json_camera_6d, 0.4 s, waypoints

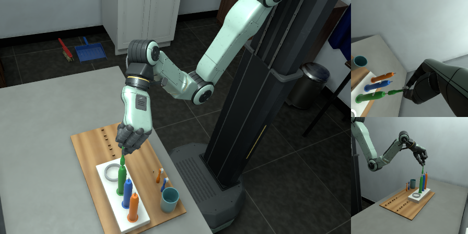R -142 81 838, -51 75 42, 37 63 -68, 0, tips 20 44 149, 21 70 150, 8 53 76, -13 52 68. Camera 1836, 15 -66 -74
{"arm": {"position": [-0.142, 0.081, 0.838], "rotation": [0.776, 0.193, 0.600, 0.371, 0.631, -0.682], "gripper": 0.000, "thumb": [0.020, 0.044, 0.149], "index": [0.021, 0.070, 0.150], "middle": [0.008, 0.053, 0.076], "ring": [-0.013, 0.052, 0.068]}}

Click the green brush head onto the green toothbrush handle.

{"arm": {"position": [-0.143, 0.083, 0.843], "rotation": [0.776, 0.193, 0.600, 0.371, 0.630, -0.682], "gripper": 0.000, "thumb": [0.021, 0.052, 0.147], "index": [0.022, 0.062, 0.148], "middle": [0.008, 0.053, 0.076], "ring": [-0.013, 0.052, 0.068]}}
